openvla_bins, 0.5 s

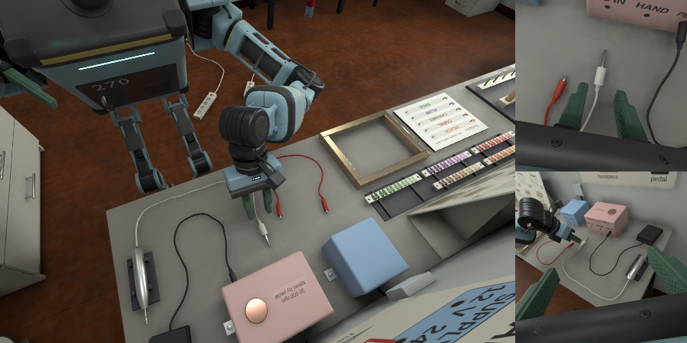R -358 -66 368, 80 57 20, -44 77 -47, 110. L 3 88 569, 13 82 57, -93 29 -21, 33. Base. Camera 595, 2 -54 -84

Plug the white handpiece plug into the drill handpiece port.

128 128 128 128 128 128 255 136 162 151 128 128 128 77 128 128 128
